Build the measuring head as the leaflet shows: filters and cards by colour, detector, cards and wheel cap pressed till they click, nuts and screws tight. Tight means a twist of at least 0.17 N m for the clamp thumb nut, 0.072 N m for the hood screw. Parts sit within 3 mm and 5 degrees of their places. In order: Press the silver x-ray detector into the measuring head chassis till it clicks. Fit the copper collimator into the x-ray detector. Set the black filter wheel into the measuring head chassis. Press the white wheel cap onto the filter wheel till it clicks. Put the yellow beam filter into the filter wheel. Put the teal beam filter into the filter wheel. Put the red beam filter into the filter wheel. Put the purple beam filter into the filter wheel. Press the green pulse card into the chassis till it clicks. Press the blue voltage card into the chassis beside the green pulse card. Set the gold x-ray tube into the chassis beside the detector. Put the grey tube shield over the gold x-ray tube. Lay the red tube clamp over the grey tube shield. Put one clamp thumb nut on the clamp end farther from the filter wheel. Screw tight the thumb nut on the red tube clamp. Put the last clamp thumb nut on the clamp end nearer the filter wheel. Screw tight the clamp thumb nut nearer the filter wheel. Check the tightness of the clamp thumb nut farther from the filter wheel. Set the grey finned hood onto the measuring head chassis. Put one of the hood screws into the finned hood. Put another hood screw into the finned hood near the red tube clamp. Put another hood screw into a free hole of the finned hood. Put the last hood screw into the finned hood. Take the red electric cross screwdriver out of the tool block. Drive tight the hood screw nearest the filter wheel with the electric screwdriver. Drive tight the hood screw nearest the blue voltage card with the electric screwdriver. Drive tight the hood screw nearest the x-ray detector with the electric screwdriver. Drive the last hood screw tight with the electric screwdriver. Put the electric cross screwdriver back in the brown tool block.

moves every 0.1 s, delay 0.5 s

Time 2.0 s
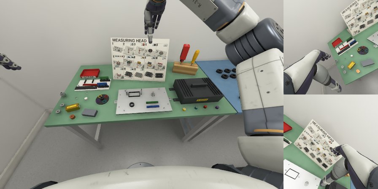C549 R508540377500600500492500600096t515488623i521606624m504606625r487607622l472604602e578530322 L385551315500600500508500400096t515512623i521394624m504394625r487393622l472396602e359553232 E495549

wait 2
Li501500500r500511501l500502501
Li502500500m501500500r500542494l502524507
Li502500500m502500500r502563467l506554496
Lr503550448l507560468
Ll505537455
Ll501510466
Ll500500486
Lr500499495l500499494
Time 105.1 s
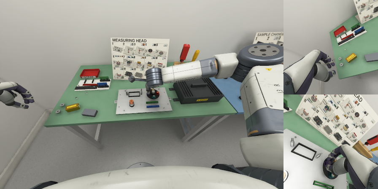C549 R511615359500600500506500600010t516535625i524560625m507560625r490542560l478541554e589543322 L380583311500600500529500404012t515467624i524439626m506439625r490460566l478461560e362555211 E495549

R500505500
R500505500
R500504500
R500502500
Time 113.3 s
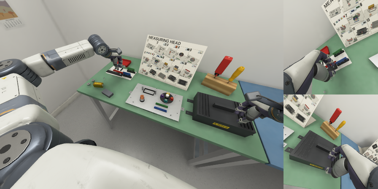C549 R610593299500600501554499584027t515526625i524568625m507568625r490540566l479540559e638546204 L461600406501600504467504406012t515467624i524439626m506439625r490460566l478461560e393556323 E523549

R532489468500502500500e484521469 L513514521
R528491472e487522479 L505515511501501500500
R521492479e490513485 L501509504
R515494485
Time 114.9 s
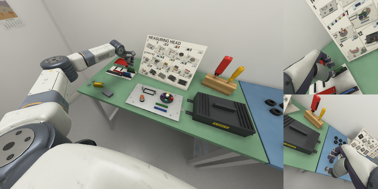C549 R639583270500600500557500582027t515526625i524568625m507568625r490540566l479540559e625565172 L476614429503600506460507408012t515467624i524439626m506439625r490460566l478461560e415561338 E523549

hold
hold
Lt500495500i500506500m500505500
hold
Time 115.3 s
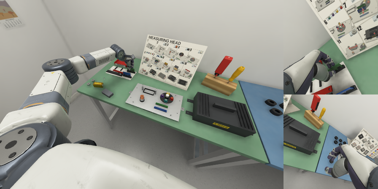C549 R639583270500600500557500582027t515526625i524568625m507568625r490540566l479540559e625565172 L476618429503600507460508409012t515467624i524439626m506439625r490460566l478461560e415564338 E523549

Lt500495500i500506500m500505500
Lt500496500i500506500m500505500
Lt500496500m500505500
L500496500t500498500i499503499m500502500
L500492500t501492497i498505498m500503498r500500499l501500499
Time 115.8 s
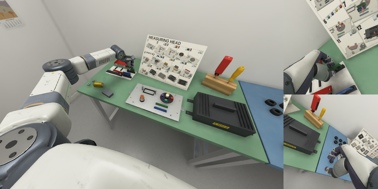C549 R639583270500600500557500582027t515526625i524568625m507568625r490540566l479540559e625565172 L476619429503600507460508409007t515465624i524442626m506442625r490460566l478461560e415564338 E523549

L500490500t502483493i497508496m499506496r500500497l501500497
L500488500t503477490i498509496m499508495
L500484500i498508496r500500497l501500497
L500480500t504476491i498508497m500509496r500500497l501500497
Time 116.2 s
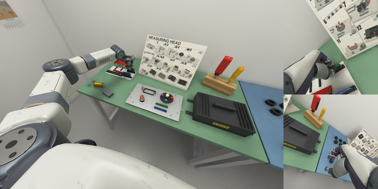C549 R639583270500600500557500582027t515526625i524568625m507568625r490540566l479540559e625565172 L476618429503600507460508409000t515462625i525447626m506447626r490460566l478461560e415564338 E523549

L500480500t504477491r500500497
L500482500r500500497l500500498
L500490499m498510495r500500497l500500498
hold
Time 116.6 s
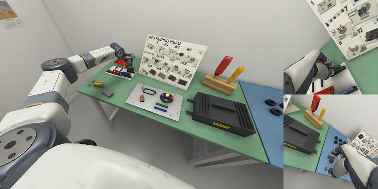C549 R639583270500600500557500582027t515526625i524568625m507568625r490540566l479540559e625565172 L476614429503600507460508409000t514461624i523451625m506448625r490460564l479461557e414562338 E523549

Lr500499498l500499498
hold
L501500499
L504499493500499500500r499499499l500499499
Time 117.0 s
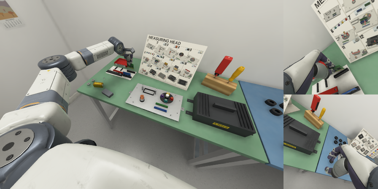C549 R639583270500600500557500582027t515526625i524568625m507568625r490540566l479540559e625565172 L476606429503600507460508409000t514461624i523451625m508448625r490460560l479461554e414559338 E523549

L509498486
L515496476500499500500e491493496
L520496467r500499499l500499499
L524495461500499501500
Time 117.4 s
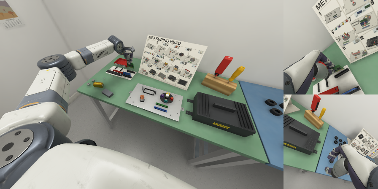C549 R639583270500600500557500582027t515526625i524568625m507568625r490540566l479540559e625565172 L476606429503600507460508409000t514461624i523451625m506448625r491459558l479460552e414559338 E523549

L526494458499498501500
L527494456499498500500
L527494456499498500500
L528495456
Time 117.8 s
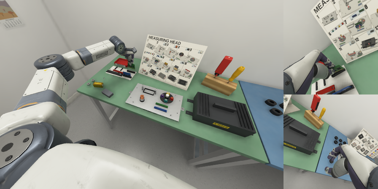C549 R639582270500600500557500582027t515526625i524568625m507568625r490540566l479540559e626565172 L481604421503600507462508408000t514461624i523451625m506448625r490459557l478459551e411557336 E523549

L528495456500499500500e510495505
L527495456500498501500
L527494456499498501500
L527495457499498500500
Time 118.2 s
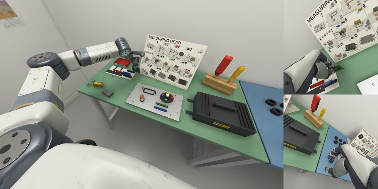C549 R639582270500600500557500582027t515526625i524568625m507568625r490540566l479540559e626565172 L492602402502600507464507407000t514461624i523451625m506448625r490458556l478458551e409556335 E523549

L528495457499498500500
L528495456e528495511
L527494456499499501500t505477490i498507497r500499500e531494510
L527494456500498501500e535495511
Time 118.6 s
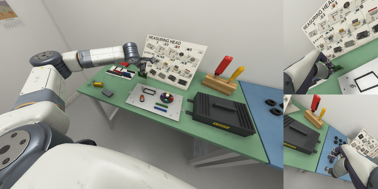C549 R639583270500600500557500582027t515526625i524568625m507568625r490540566l479540559e626565172 L504600383501600507467507406000t514461624i523451625m506448625r490458556l478458551e414555338 E523549

L527495456e540495509
L527499458499498500500e540497508
L524506460e541501505
L519515470
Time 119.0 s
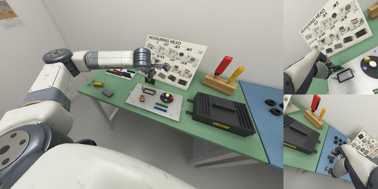C549 R639583270500600500557500582027t515526625i524568625m507568625r490540566l479540559e626565172 L517597362501600507469507405000t514461624i523450625m506448625r490458556l478458551e425554342 E523549

L512526482500499501500
L505527492
L501522498499500500500
L500512500
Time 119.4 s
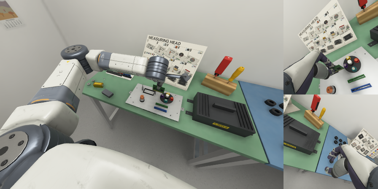C549 R639583270500600500557500582027t515526625i524568625m507568625r490540566l479540559e625565172 L527597346501600507472506404000t514460624i523450625m506448625r490457556l478458550e443553346 E523549

hold
hold
hold
L499505500
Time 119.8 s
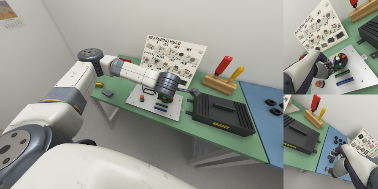C549 R639583270500600500557500582027t515526625i524568625m507568625r490540566l479540559e625565172 L531607339499600506473506404000t514460624i523450625m506448625r490457556l478458550e449559346 E523549

L499510500501499500500
L499513500500498500500
L500512500
L500510500500499500500e501502500
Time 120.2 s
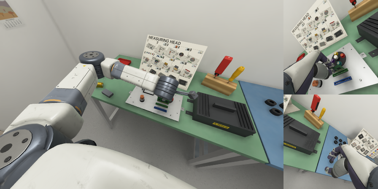C549 R639583270500600500557500582027t515526625i524568625m507568625r490540566l479540559e625565172 L532608339500600506473505404000t514460624i523450625m506448625r490457556l478458550e448559346 E523549

L500507500t505476490i499506498
L500505500
L500504500
L500502500
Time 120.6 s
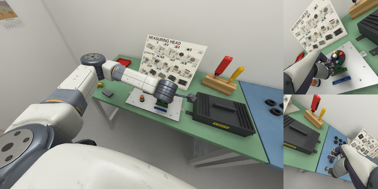C549 R639583270500600500557500582027t515526625i524568625m507568625r490540566l479540559e625565172 L531613339499600506474505404000t514460624i523450625m506448625r490457556l478458550e449562346 E523549

hold
hold
L500503500
L500505500
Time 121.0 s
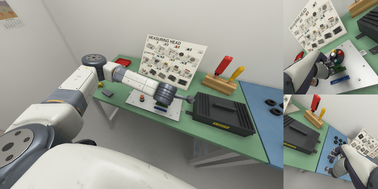C549 R639583270500600500557500582027t515526625i524568625m507568625r490540566l479540559e625565172 L531615339499600506475506403000t514460624i524450626m506447625r490457556l478458550e449563346 E523549

L500507500
L500509501
L500511501
L499513501
Lt503478491i497511495
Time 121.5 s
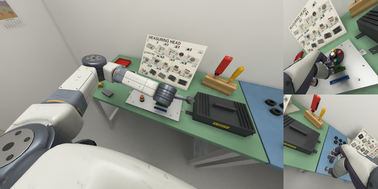C549 R639583270500600500557500582027t515526625i524568625m507568625r490540566l479540559e626565172 L531616339500600506475506403000t514460624i524450626m506447625r490457556l478458550e449563346 E523549

hold
L500508501
L500504501
L500500501
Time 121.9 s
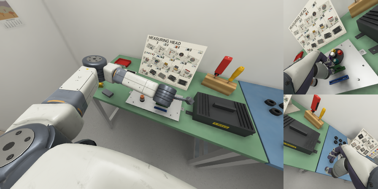C549 R639583270500600500557500582027t515526625i524568625m507568625r490540566l479540559e626565173 L532617339500600507475507404000t514460624i524450626m506448625r490457556l478458550e449564346 E523549

L500497501
L500496501
hold
hold
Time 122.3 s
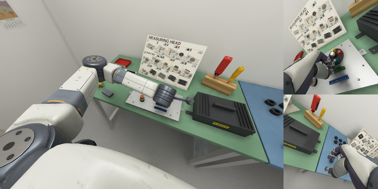C549 R639583270500600500557500582027t515526625i524568625m507568625r490540566l479540559e626565172 L531616339500600506475506403000t514460624i526450625m506448625r490457556l478458550e449564346 E523549

L500498500
L500499500t502483494i496507497m499508496
Lt501494498i499502499m500503499
Lt500501500i501499500m500499500
Lt500503500i501497500m500497500
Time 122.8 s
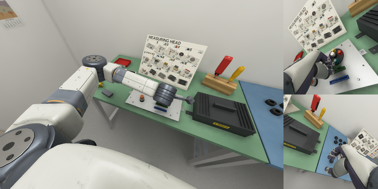C549 R639583270500600500557500582027t515526625i524568625m507568625r490540566l479540559e625565172 L531616339499600506475506403000t514461625i526451625m506448625r490457556l478458550e449564345 E523549

L500500500t500504500i501495500m500495500
Lt501504500i500492500m500495500r500501502l500502504
R500500500 Lt501502500i499494500r500502506l500501503
Lt501500499i498497500r500501504l501502505
Ll500501502
Lt500499500i499500500r500500502l500500502
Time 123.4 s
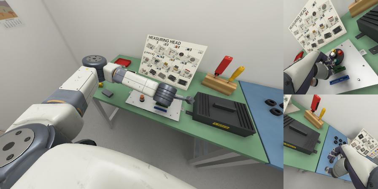C549 R639583270500600500557500582027t515526625i524568625m507568625r490540566l479540559e625565172 L531616339499600506475506403002t514464625i526448625m506445626r490457556l478458550e449564345 E523549

Ll500500502
Lr500500502
Lr500500502
Lr500500502l500500502
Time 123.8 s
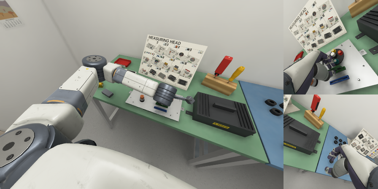C549 R639583270500600500557500582027t515526625i524568625m507568625r490540566l479540559e625565172 L531616339499600506475506403009t515466624i525442625m506441626r490459561l478460555e449564345 E523549

Lr500500502
L500499500
L499492500r500501501l501500501
L498482502t500502500i500498500m500498500r500501501e497489501
L493474508e490482501
L486471516500501500500e478480500
L477480528500502500500
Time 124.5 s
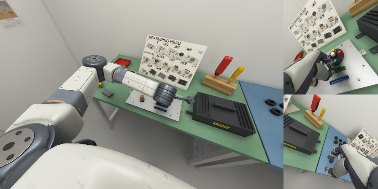C549 R639583270500600500557500582027t515526625i524568625m507568625r490540566l479540559e626565172 L531616339499600506475506403009t515465625i524442625m506441626r490459565l478460559e449564345 E523549

L469491538500502499500
L465499542500502499500
L464501542500503500500e451497487
L465501541500503500500
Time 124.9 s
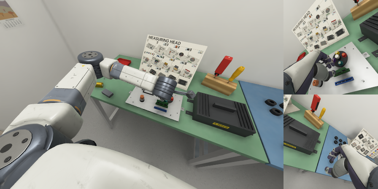C549 R639583270500600500557500582027t515526625i524568625m507568625r490540566l479540559e625565172 L527604344500600506474506404012t515467625i524440625m506439626r490460566l479460559e444557346 E523549

L466500540501503500500
L466500541
L465501542500502499500
L465501542500503499500e474499485
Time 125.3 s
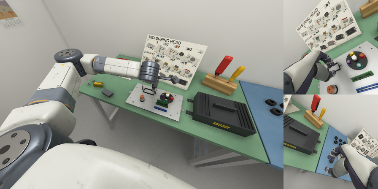C549 R639582270500600500557500582027t515526625i524568625m507568625r490540566l479540559e626565172 L514603359500600506471506405012t515467625i524440625m506439626r490460566l479460559e424555341 E523549

L465501541e479497487
L466500541501502500500
L465501541500503500500
L465501541
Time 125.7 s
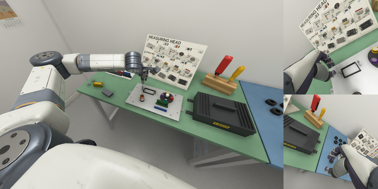C549 R639582270500600500557500582027t515526625i524568625m507568625r490540566l479540559e626565172 L499603377501600506467506406012t515467625i524440625m506439626r490460566l479460559e408556335 E523549

L466501541501502499500
L469504537501502499500
L473509531501502500500
L484514520e501501501
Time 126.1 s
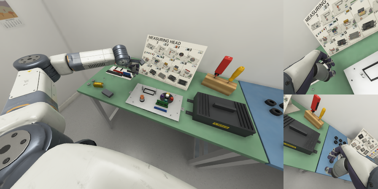C549 R639583270500600500557500582027t515526625i524568625m507568625r490540566l479540559e625565172 L482605397502600506463506407012t515467625i524440625m506439626r490460566l479460559e401556330 E523549

L494516508
L499511502500500500500
hold
hold
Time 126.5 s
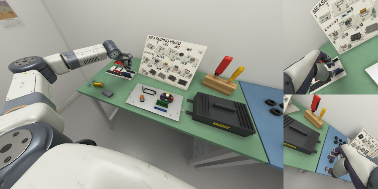C549 R639583270500600500557500582027t515526625i524568625m507568625r490540566l479540559e626565172 L471607410503600506461507408012t515467625i524440625m506439626r490460566l479460559e399557329 E523549

hold
L500506500
L500512499
L500515499
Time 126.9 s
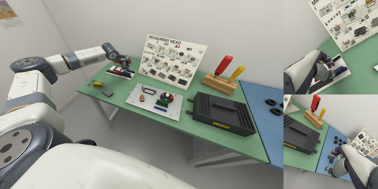C549 R639582270500600500557500582027t515526625i524568625m507568625r490540566l479540559e626565172 L469611413503600506460507408012t515467625i524440625m506439626r490460566l479460559e400557329 E523549

L500514500
L500511500
L500507500
L499504500
hold
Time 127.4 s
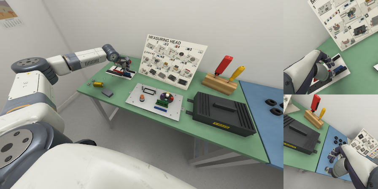C549 R639582270500600500557500582027t515526625i524568625m507568625r490540566l479540559e626565172 L469614412503600506460507408012t515467625i524440625m506439626r490460566l479460559e400559329 E523549

hold
Lt500494500i500505500m500506500
hold
Lt500494500i500505500m500506500
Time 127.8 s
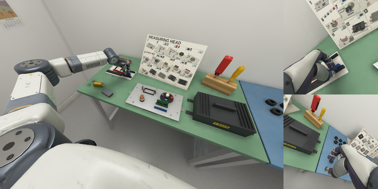C549 R639582270500600500557500582027t515526625i524568625m507568625r490540566l479540559e626565172 L469618412503600506460507408012t515467625i524440625m506439626r490460566l479460559e400560329 E523549

Lt500494500i500505500m500506500
L500499500i500505500
L500496500t501492497i499503498m500504497r500500499
L500493500t502484493i498505497m499507495r500500497l500500497
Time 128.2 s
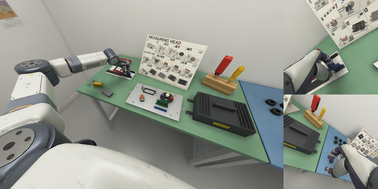C549 R639582270500600500557500582027t515526625i524568625m507568625r490540566l479540559e626565172 L469618412503600506460507408004t515463625i524443625m506444626r490460566l479460559e400560329 E523549

L500490500t503477490i497508496m499509494
L500488500t503479491r500500497
L501484500i498510496m499511494r500500497l501499498
L501480500r500500497l501499498
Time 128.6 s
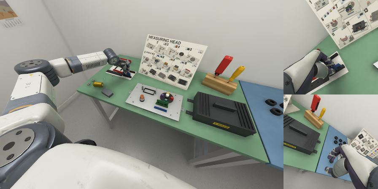C549 R639582270500600500557500582027t515526625i524568625m507568625r490540566l479540559e626565172 L469617412503600506460507408000t515461625i524447626m507447626r490460566l479460559e400560329 E523549

L500480500r500500497l501499498
L500482500r500500497l500500498
L500489500
Lr500499498l500500498
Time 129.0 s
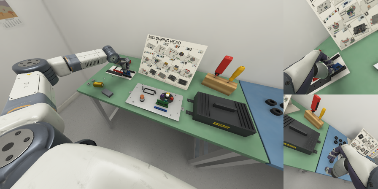C549 R639582270500600500557500582027t515526625i524568625m507568625r490540566l479540559e626565172 L469612413503600506460507408000t515458624i524446625m506447625r490460562l479460556e399558329 E523549

hold
hold
L501491499t502480491r499499499l500499499
L503482497
